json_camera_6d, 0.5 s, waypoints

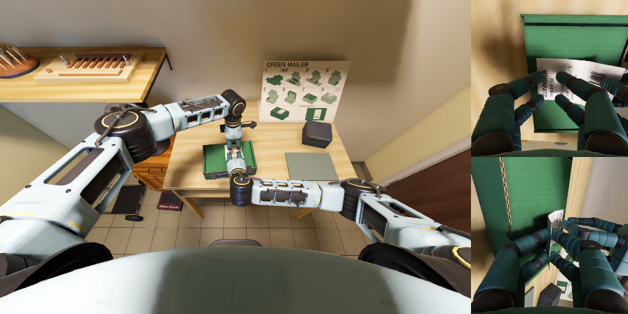R -4 9 646, -9 -39 92, -13 -91 -40, 0, tips 19 -5 130, 19 6 131, -19 4 131, -19 -7 130. L -10 -56 693, 0 53 85, 11 84 -53, 15, tips 18 16 131, 19 -16 131, -19 -16 131, -19 16 131. Base. Head 0 58. Camera 1524, 0 -53 -85
{"right": {"position": [-0.004, 0.009, 0.646], "rotation": [-0.987, 0.159, -0.033, -0.133, -0.908, -0.398], "gripper": 0.000, "thumb": [0.019, -0.005, 0.130], "index": [0.019, 0.006, 0.131], "middle": [-0.019, 0.004, 0.131], "ring": [-0.019, -0.007, 0.130]}, "left": {"position": [-0.010, -0.056, 0.693], "rotation": [0.994, -0.094, 0.058, 0.111, 0.843, -0.527], "gripper": 0.015, "thumb": [0.018, 0.016, 0.131], "index": [0.019, -0.016, 0.131], "middle": [-0.019, -0.016, 0.131], "ring": [-0.019, 0.016, 0.131]}, "base": [0.000, 0.000, 0.000], "head": [0.001, 1.011]}

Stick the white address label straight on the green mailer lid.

{"right": {"position": [-0.005, 0.010, 0.646], "rotation": [-0.987, 0.159, -0.033, -0.133, -0.908, -0.396], "gripper": 0.000, "thumb": [0.019, 0.005, 0.125], "index": [0.019, -0.012, 0.120], "middle": [-0.019, -0.016, 0.118], "ring": [-0.019, 0.009, 0.122]}, "left": {"position": [-0.010, -0.045, 0.711], "rotation": [0.994, -0.095, 0.056, 0.110, 0.845, -0.524], "gripper": 0.015, "thumb": [0.018, 0.016, 0.132], "index": [0.019, -0.016, 0.131], "middle": [-0.019, -0.016, 0.132], "ring": [-0.019, 0.016, 0.132]}, "base": [0.000, 0.000, 0.000], "head": [0.001, 1.011]}
